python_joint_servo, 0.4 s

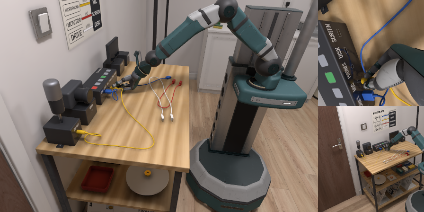R joints 81 42 91 5 159, 172 -713 41, 36 -90 -23, -31 12 -95, 0, tips 8 33 126, 17 51 125, 7 44 64. Torso joints 480. Base. Camera 1029 -414 525, -83 -8 -55, -12 99 5
arm.servo_j([1.411, 0.742, 1.584, 0.093, 2.779])
arm.gripper.move(0.000)
arm.move_thumb(0.008, 0.033, 0.126)
arm.move_index(0.017, 0.051, 0.125)
arm.move_middle(0.007, 0.044, 0.064)
torso.move(0.480)
base.move(0.000, 0.000, 0.000)

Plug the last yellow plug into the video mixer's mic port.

arm.servo_j([1.402, 0.715, 1.641, 0.061, 2.780])
arm.gripper.move(0.015)
arm.move_thumb(0.016, 0.027, 0.124)
arm.move_index(0.015, 0.068, 0.125)
arm.move_middle(0.007, 0.043, 0.074)
